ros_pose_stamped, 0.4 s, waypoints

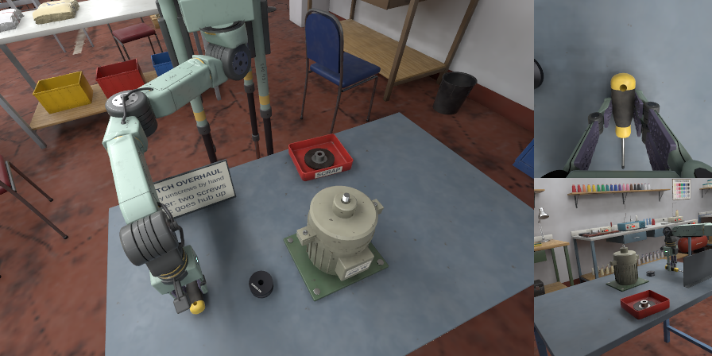R 803 -261 21, 0 0 -100, 9 -100 0, 31. Base. Camera 1074 -124 628, -66 16 -74, 32 95 -8
pose: {position: {x: 0.8031, y: -0.2614, z: 0.0213}, orientation: {x: -0.999, y: -0.045, z: 0.001, w: 0.000}}
gripper: {position: 0.0314}
base: {forward: 0.0000, left: 0.0000, turn_left: 0.000}

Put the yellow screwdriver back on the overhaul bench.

pose: {position: {x: 0.8031, y: -0.2616, z: 0.0183}, orientation: {x: -0.999, y: -0.044, z: 0.001, w: -0.001}}
gripper: {position: 0.0292}
base: {forward: -0.0003, left: -0.0004, turn_left: 0.000}
